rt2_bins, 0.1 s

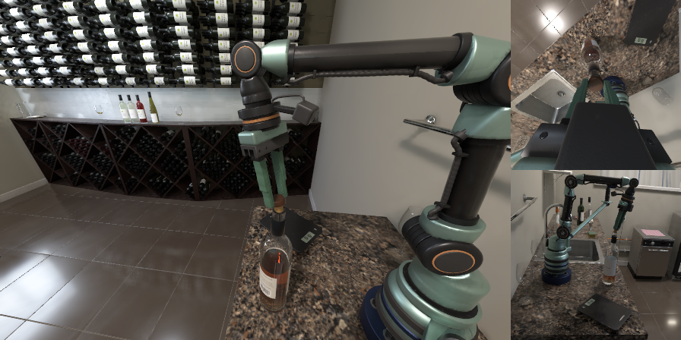R 253 201 347, -17 -13 -98, 11 -99 12, 29. Camera 53 404 539, 72 -55 -43, -61 -80 0

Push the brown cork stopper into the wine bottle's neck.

0 128 127 127 133 122 128 255
